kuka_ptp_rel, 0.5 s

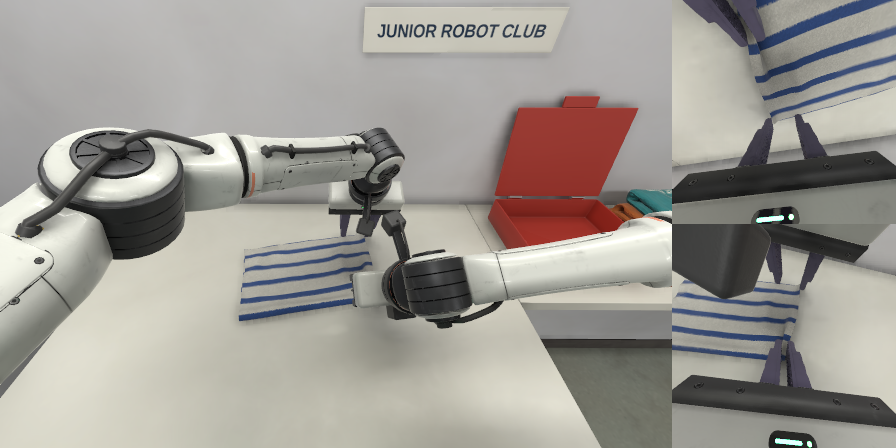R joints 90 33 -109 120 -139 68 -87, 504 -70 798, 60 14 -79, 17 -99 -5, 10. L joints 95 -9 -111 49 84 -68 -116, 642 -43 821, 41 6 -91, -4 100 5, 41. Torso joints 270. Base. Head 0 40. Camera 155 0 1249, 76 0 -64, 0 -100 0

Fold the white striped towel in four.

R: PTP_REL {A1 0.06, A2 0.03, A3 0.03, A4 0.01, A5 0.10, A6 -0.02, A7 -0.05}
R: GRIP(8.3)
L: PTP_REL {A1 -2.88, A2 0.72, A3 4.31, A4 -7.50, A5 5.89, A6 -2.21, A7 -11.73}
L: GRIP(38.4)
